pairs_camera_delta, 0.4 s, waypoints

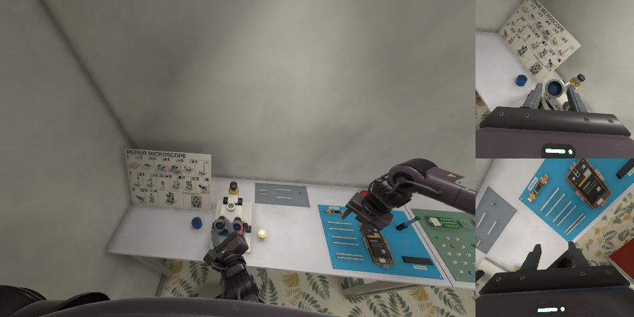R 420 231 625, 1 67 75, 67 55 -50, 54. L -59 238 592, -33 -38 87, 74 -67 -2, 49. Base. Head 5 48. Camera 837, 0 -67 -74

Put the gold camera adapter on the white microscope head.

R: position x=-68 y=+18 z=+26 rotation rx=+3.1 ry=-17.3 rz=-14.7 | L: position x=-4 y=-1 z=-29 rotation rx=-0.2 ry=+0.6 rz=+0.1 | base forward=+1 left=+0 turn_left=+0.0
